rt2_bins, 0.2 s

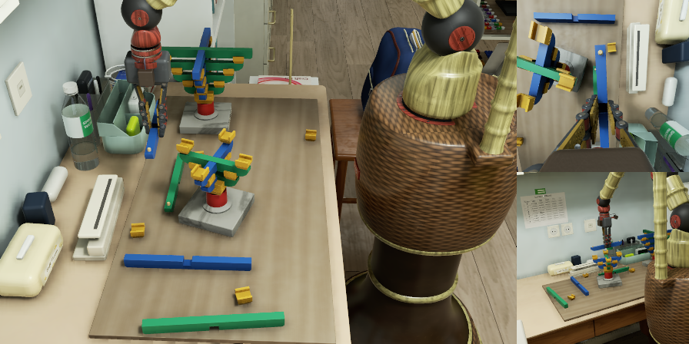R 691 13 216, 1 0 -100, 100 -2 1, 17. Camera 493 1158 955, -3 -79 -61, -100 4 0

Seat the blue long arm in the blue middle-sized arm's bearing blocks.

0 107 141 153 128 128 112 254
